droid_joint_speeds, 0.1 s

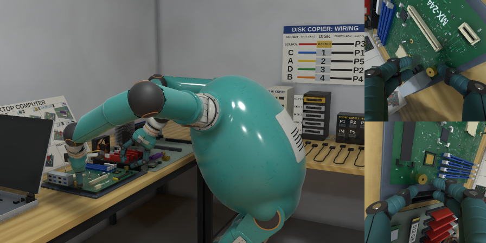R joints 127 12 -86 111 -120 92 -62, 376 157 47, 57 10 -82, 80 16 58, 23, tips 0 -20 145, 12 20 147, -12 20 147. L joints 113 121 -109 117 -44 38 117, 439 376 51, 38 -52 -76, -45 62 -65, 39, tips 0 28 145, 12 -28 146, -12 -28 146. Torso joints 377. Base. Camera -417 1469 500, 39 -90 -19, -92 -40 -1

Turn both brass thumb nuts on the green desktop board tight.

[0.02, -0.08, 0.02, -0.26, 0.01, -0.08, -0.15, 0.81, 0.000, 0.000, 0.000, 0.000, 0.000, 0.000, 0.000, 0.000, 0.000, -0.01, -0.16, 0.07, -0.11, 0.01, -0.01, 0.08, 0.68, 0.000, 0.000, 0.000, 0.000, 0.000, 0.000, 0.000, 0.000, 0.000, 0.000, 0.000, 0.000, 0.00]
